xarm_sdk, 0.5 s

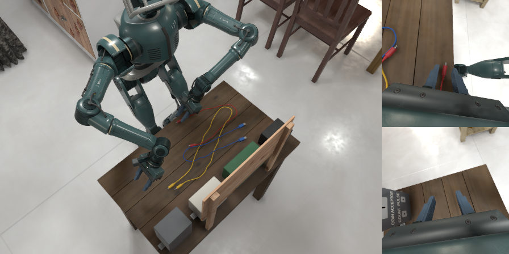R 490 -461 929, -3 -59 -81, -100 6 0, 50. L 326 -94 839, -10 -58 -81, -98 18 0, 30. Base. Camera 984 -654 2246, -36 34 -87, 69 73 0
right.set_servo_cartesian([490.2, -461.1, 928.7, -179.7, -35.9, -93.3])
right.set_gripper_position(384)
left.set_servo_cartesian([326.5, -94.1, 839.3, -179.7, -36.0, -100.7])
left.set_gripper_position(233)
base.move(0.0, 0.0, 0.0)

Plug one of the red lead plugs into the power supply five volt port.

right.set_servo_cartesian([490.2, -460.9, 928.9, -179.7, -35.9, -93.3])
left.set_servo_cartesian([326.3, -96.1, 815.0, -179.6, -36.0, -100.7])
base.move(-0.2, 0.1, 0.0)
